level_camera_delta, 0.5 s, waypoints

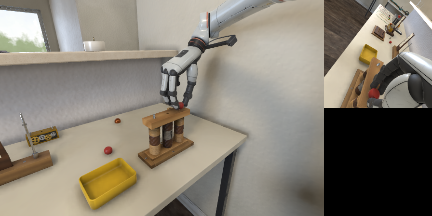R 62 180 527, -1 100 1, -86 -1 -51, 20, tips 24 45 177, 34 87 179, 9 84 178, -14 58 83, -31 58 75. Base. Camera 360, 0 36 93, 100 1 0

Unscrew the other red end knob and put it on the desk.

R499497500500491499484t497518495i498489496m500495498r500502497l500501498 B500500500
